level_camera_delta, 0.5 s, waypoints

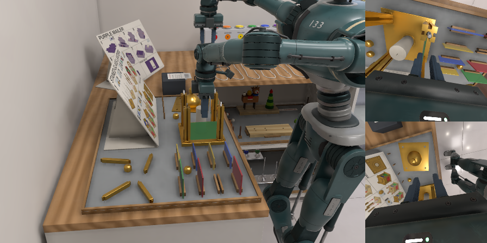R 100 380 1411, 0 100 0, 100 0 9, 32. L 71 526 1077, -1 100 0, 5 0 -100, 18. Base. Camera 665, 0 46 89, 100 1 0

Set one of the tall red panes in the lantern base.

R501501500501499500500 L543489383500588499500 B501499500
